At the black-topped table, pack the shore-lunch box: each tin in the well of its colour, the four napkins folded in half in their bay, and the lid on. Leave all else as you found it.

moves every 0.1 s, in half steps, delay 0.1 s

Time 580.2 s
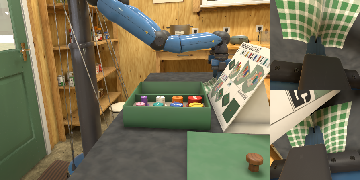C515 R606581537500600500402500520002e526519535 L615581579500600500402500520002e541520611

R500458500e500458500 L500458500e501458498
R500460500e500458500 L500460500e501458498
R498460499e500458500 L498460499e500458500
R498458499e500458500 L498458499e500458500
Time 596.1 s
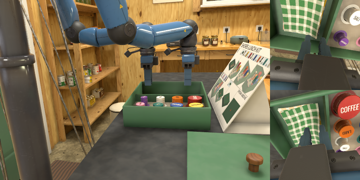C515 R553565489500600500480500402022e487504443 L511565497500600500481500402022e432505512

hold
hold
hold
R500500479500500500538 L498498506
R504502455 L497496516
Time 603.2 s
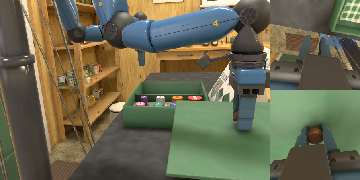C515 R557559368500600500480500402035e489504410 L505553550500600500480500402022e430505525

R415488511
R417488512
R426488515
R439490521
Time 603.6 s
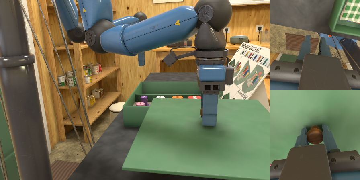C515 R536556371501600500480500402035e474508418 L505553550500600500480500402022e430505525

R456492528
R472494535
R489496549
R502496561
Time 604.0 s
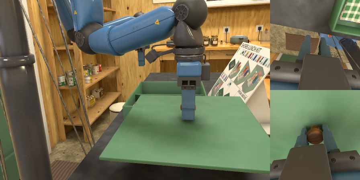C515 R528555377500600499480499402035e465509425 L505553550500600500480500402022e430505525

R509496572
R515498580
R515498584
R517496585
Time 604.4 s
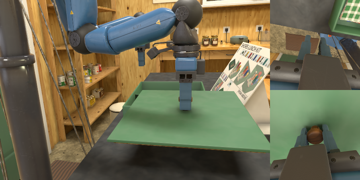C515 R530555392500600499479499402035e459509428 L505553550500600500480500402022e430505525

R518496583
R518498583
R517498585
R515498584
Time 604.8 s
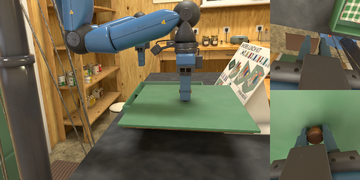C515 R534555410500600499479499402035e456509428 L505553550500600500480500402022e430505525

R514498582
R511498579
R507498578
R503500578
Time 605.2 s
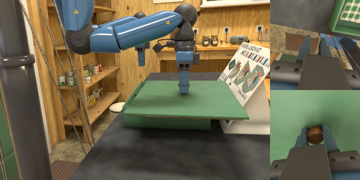C515 R537555430500600499479499402035e457509426 L505553550500600500480500402022e430505525

R496500580502498501500
R491502583
R490502585
R490502585
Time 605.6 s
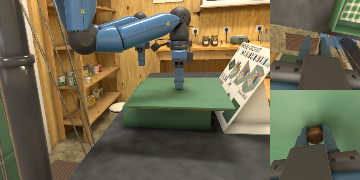C515 R536556446500600499480499402035e460509425 L505553550500600500480500402022e430505525

R491502587
R491502587503498499500
R491502583503496499500
R490504579
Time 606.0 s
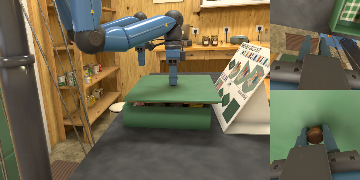C515 R533557467501600500481500402035e464509426 L505553550500600500480500402022e430505525

R492510567
R493516555
R497520537
R498522518
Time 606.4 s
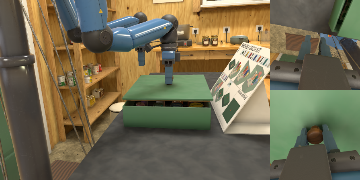C515 R531561481500600500482500402035e469509430 L505553550500600500480500402022e430505525

R500518506500500500500
R499510502
hold
R500498500
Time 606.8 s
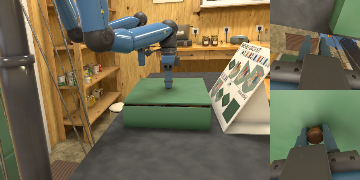C515 R531565482500600500482500402035e470509431 L505553550500600500480500402022e430505525

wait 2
R498496499
R496498499
hold
R498500499
R500502500
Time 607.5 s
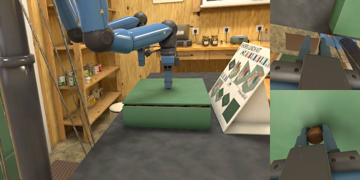C515 R531565482500600500482500402035e470509431 L505553550500600500480500402022e430505525

R500506500
R500506500
R498506499
R498504499
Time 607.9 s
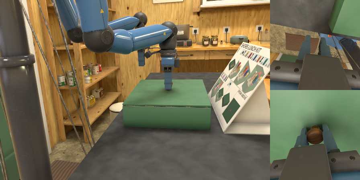C515 R531567482500600500482500402035e470509431 L505553550500600500480500402022e430505525

R498504499
hold
hold
R498508499
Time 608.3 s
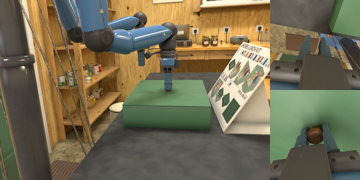C515 R531567482501600500482500402035e470509431 L505553550500600500480500402022e430505525

R498512499
R498516499
R498518499
hold
hold
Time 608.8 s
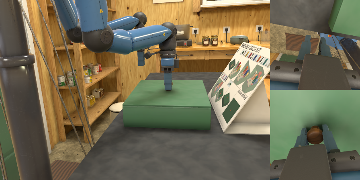C515 R531567482501600500482501402035e470509431 L505552550501600500480500402022e430505525

R498514499
R498508499
R498504499
R498500499
